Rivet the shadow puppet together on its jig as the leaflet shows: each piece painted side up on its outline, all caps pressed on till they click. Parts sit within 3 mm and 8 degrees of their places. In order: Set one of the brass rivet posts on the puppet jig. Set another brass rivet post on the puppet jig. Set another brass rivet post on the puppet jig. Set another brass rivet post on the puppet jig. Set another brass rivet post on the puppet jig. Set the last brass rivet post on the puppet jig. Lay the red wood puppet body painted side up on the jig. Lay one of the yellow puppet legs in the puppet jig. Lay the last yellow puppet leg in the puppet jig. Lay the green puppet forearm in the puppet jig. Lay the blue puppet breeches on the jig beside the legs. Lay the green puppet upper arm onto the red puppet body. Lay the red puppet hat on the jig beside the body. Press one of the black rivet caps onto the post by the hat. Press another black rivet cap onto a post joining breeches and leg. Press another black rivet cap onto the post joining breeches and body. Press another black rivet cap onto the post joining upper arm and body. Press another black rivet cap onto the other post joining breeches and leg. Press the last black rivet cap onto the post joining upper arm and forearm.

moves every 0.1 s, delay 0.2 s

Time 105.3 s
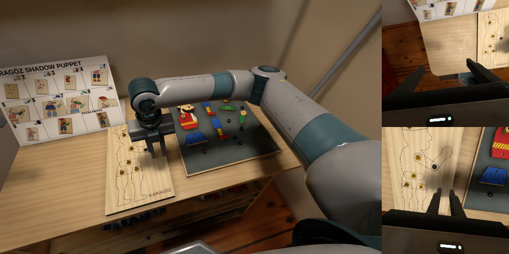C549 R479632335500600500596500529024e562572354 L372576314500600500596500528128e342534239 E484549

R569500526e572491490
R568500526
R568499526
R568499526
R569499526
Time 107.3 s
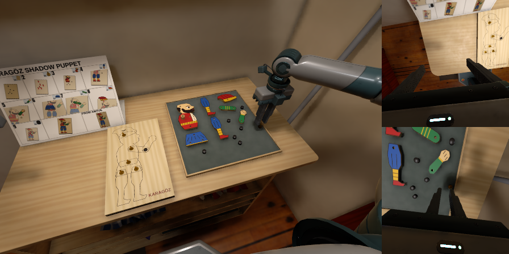C549 R578635376499600499596501529024e641560319 L372576314500600500596500528128e341534239 E484549

hold
R501499499
hold
hold
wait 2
R499499499
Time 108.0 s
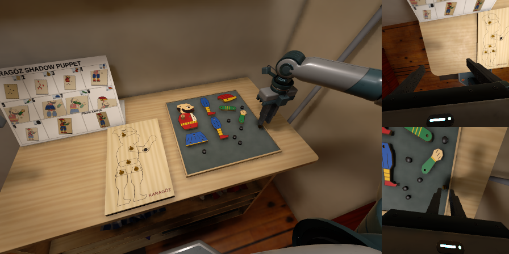C549 R581636377500600500596500529024e642560318 L372576314500600500596500528128e341534239 E484549

R498499499
hold
hold
R500499499
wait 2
R499504501
R498508502
R498513503
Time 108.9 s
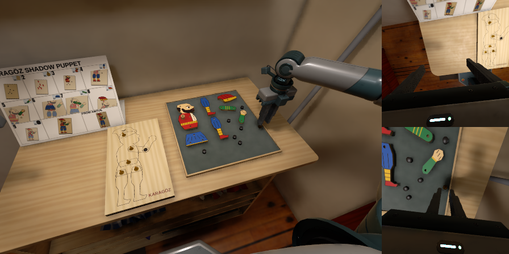C549 R580636377500600500596500529024e642560318 L372576314500600500596500528128e341534239 E484549

R499515502
R500513501
R500510500
R500506500
hold
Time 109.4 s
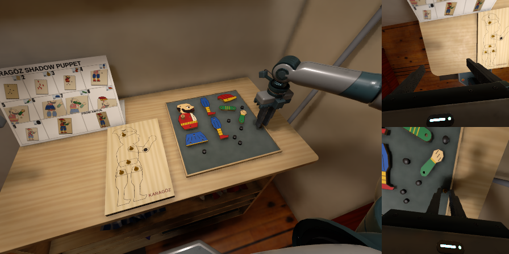C549 R580642378500600500596500529024e640563319 L372576314500600500596500528128e341534239 E484549

hold
hold
hold
R500499499500500500476
hold
hold
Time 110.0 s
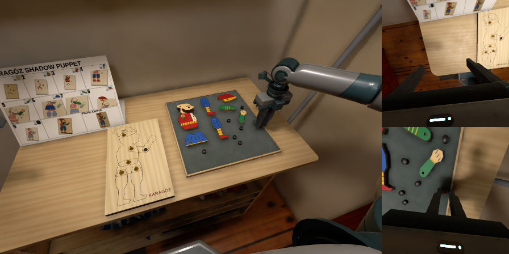C549 R580643378500600500596500529015e640563319 L372576314500600500596500528128e341534239 E484549

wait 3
R500489499
R500479499e501492500
R500469499e501487501
R499465498
R495470497
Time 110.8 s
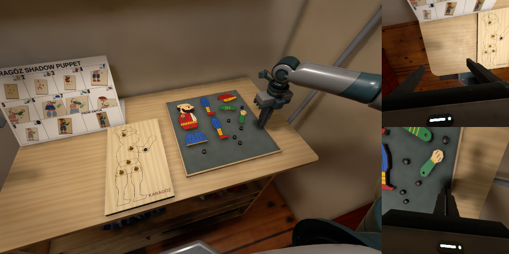C549 R580639378500600500596500529004e641561319 L372576314500600500596500528128e341534239 E484549

R487478496
R474487493
R460493489
R446497485
R437499483
